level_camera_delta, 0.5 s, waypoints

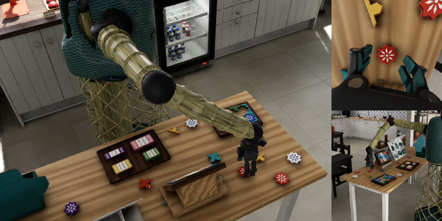R 290 1300 941, 0 100 1, 14 1 -99, 80. Base. Camera 2134, -4 70 71, 100 6 0

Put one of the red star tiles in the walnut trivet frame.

R500531500500501500500
